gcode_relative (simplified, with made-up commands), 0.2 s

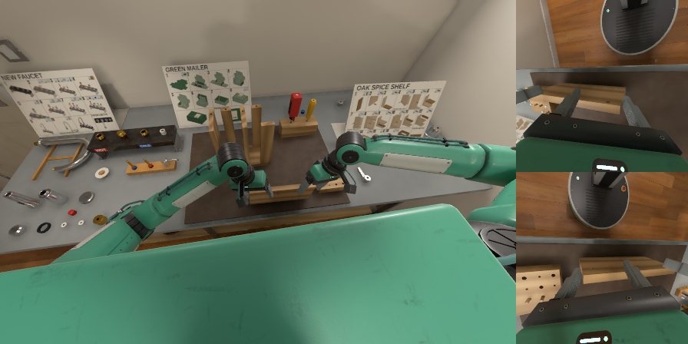R 367 -239 142, -8 32 -94, -22 92 33, 81. L 371 -50 145, -9 -31 -94, 25 91 -33, 81. Base. Head -9 58. Camera 123 -12 706, 52 -8 -85, -15 -99 0

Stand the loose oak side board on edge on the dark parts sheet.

T1 G91 G1 X-11.5 Y0.2 Z0.6 A0.0 B0.0 C0.0 S79.8
T2 G91 G1 X-11.3 Y-0.3 Z-0.1 A0.0 B0.0 C0.0 S79.8
